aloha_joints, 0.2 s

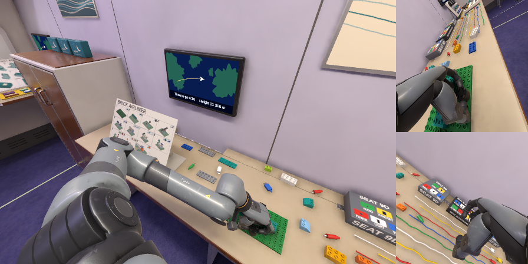R joints 24 84 -22 111 73 -58 23, 594 -377 982, 0 0 -100, 98 17 0, 26, tips 17 17 107, 27 75 108, 6 44 75, -13 41 67. L joints 28 70 -63 131 39 -41 27, 438 114 790, -2 0 -100, -65 76 1, 18, tips 17 -22 108, 26 -68 109, 6 -45 64, -14 -42 57. Torso joints 621. Base. Head 45 35. Camera 113 62 1393, 58 58 -57, 71 -71 0
[0.488, 1.225, -1.105, 2.279, 0.683, -0.724, 0.463, 0.19, 0.017, -0.022, 0.108, 0.026, -0.068, 0.109, 0.006, -0.045, 0.064, -0.014, -0.042, 0.057, 0.426, 1.470, -0.381, 1.932, 1.272, -1.018, 0.410, 0.27, 0.017, 0.017, 0.107, 0.027, 0.075, 0.108, 0.006, 0.044, 0.075, -0.013, 0.041, 0.067, 0.621, 0.000, 0.000, 0.000, 0.785, 0.611]

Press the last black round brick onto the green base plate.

[0.501, 1.251, -1.091, 2.306, 0.713, -0.732, 0.463, 0.26, 0.018, -0.015, 0.108, 0.027, -0.076, 0.109, 0.006, -0.044, 0.068, -0.014, -0.041, 0.061, 0.428, 1.467, -0.383, 1.934, 1.267, -1.019, 0.414, 0.27, 0.016, 0.017, 0.108, 0.027, 0.076, 0.108, 0.006, 0.044, 0.074, -0.013, 0.041, 0.066, 0.622, 0.000, 0.000, 0.000, 0.785, 0.611]
